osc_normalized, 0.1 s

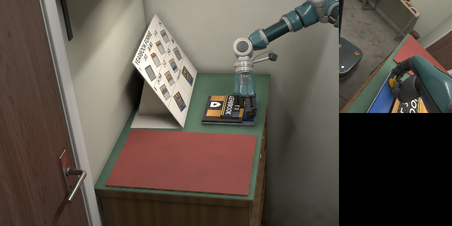R 382 -337 37, 0 7 -100, 1 100 7, 14, tips 10 32 123, 26 61 125, 7 62 125, -10 42 56, -22 42 51. Base. Camera 475 1349 1096, 9 -85 -52, -99 -6 -9

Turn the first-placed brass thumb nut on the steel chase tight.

[0.000, 0.000, 0.000, 0.000, 0.000, 0.000, 0.99, 0.000, 0.000, 0.000, 0.000, 0.000, 0.000, 0.000, 0.000, 0.000, 0.000, 0.000, 0.000, 0.000, 0.000, 0.000, 0.000, 0.000, 0.000]
